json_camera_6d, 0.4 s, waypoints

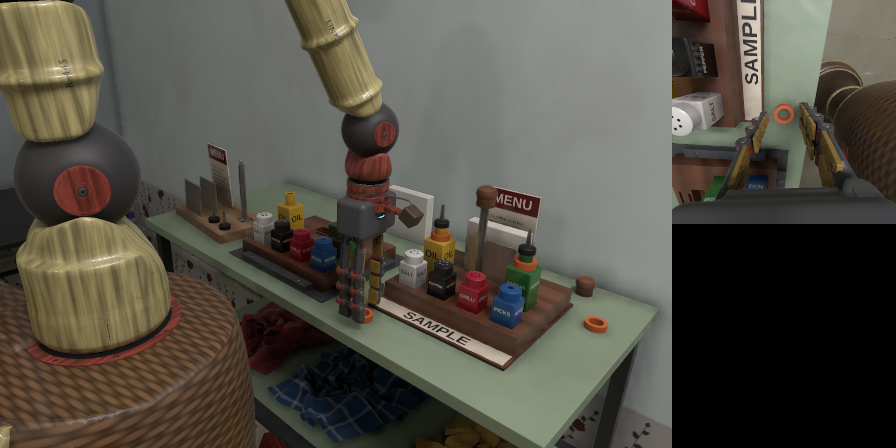R 45 122 838, -1 93 37, -62 28 -73, 50. Base. Camera 460, 1 -93 -37
{"arm": {"position": [0.045, 0.122, 0.838], "rotation": [0.782, 0.238, -0.576, -0.623, 0.278, -0.731], "gripper": 0.050}, "base": [0.000, 0.000, 0.000]}

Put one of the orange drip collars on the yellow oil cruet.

{"arm": {"position": [0.044, 0.138, 0.843], "rotation": [0.782, 0.244, -0.574, -0.623, 0.283, -0.729], "gripper": 0.029}, "base": [0.000, 0.000, 0.000]}
